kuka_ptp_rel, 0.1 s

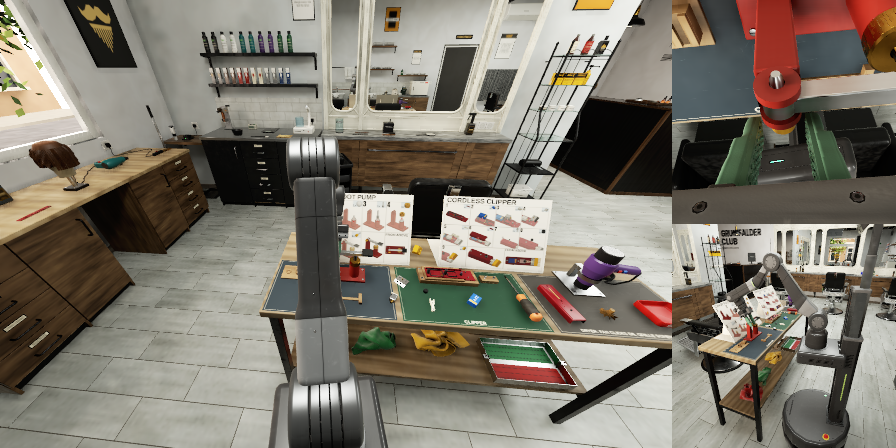R joints 0 48 71 5 91 9, 528 -42 980, -50 8 -86, -17 -99 0, 32. Torso joints 492. Base. Camera -80 -7 1551, 82 -7 -57, -8 -100 0

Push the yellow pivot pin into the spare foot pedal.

PTP_REL {A1 -0.02, A2 -0.39, A3 0.35, A4 0.01, A5 0.03, A6 0.02}
